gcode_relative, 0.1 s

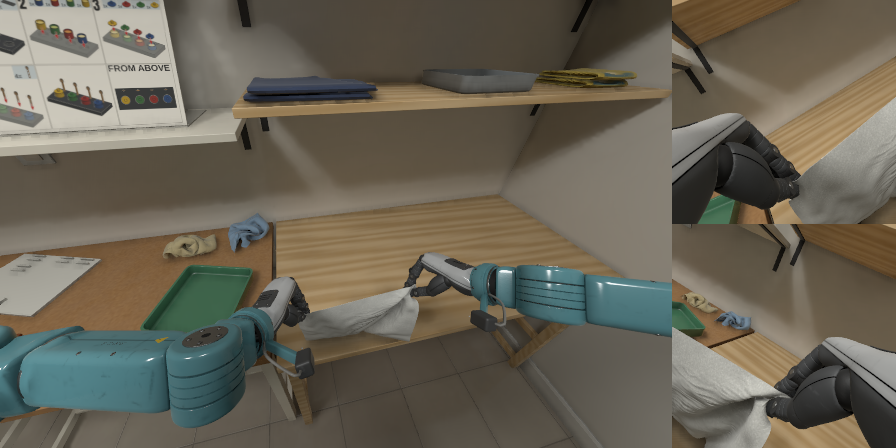R 396 -236 229, 19 35 -92, 96 13 24, 0, tips 17 43 125, 22 51 126, 7 46 124. L 395 -4 229, 19 -35 -92, -96 12 -25, 0, tips 12 -41 124, 21 -46 124, 4 -47 125. Base. Head -12 38. Camera 147 -18 633, 77 -16 -62, -21 -98 0

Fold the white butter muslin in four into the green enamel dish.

T1 G91 G1 X3.8 Y0.0 Z7.9 A0.0 B0.0 C0.0 S0.6
T2 G91 G1 X4.7 Y0.3 Z9.1
